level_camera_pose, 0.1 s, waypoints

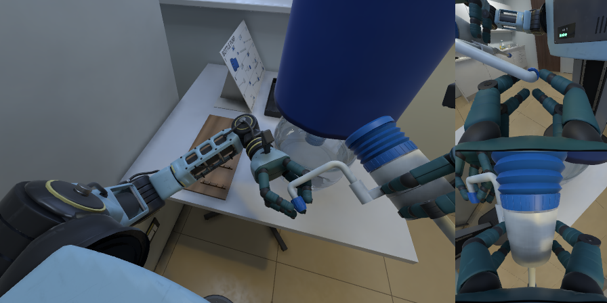R 275 257 158, -10 97 24, 92 -1 40, 63, tips 18 -40 130, 19 39 131, -19 39 131, -19 -39 131. L 126 349 181, 35 -3 -94, -92 16 -35, 20, tips 19 19 131, 19 -17 131, -19 -10 131, -19 9 131. Base. Head 35 48. Camera 1312, 0 74 67, 100 0 0
R569564290490597524592499540063t500500500i500500500m500500500r500500500 L531587295535497406408516465020t500500500i500500500m500500500r500500500 B500500500 E500500

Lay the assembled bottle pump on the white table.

R569564290491596525592499539048t501535491i504447477m504448478r504553477 L531587295535497406408514465020m500503500r500497500 E497501
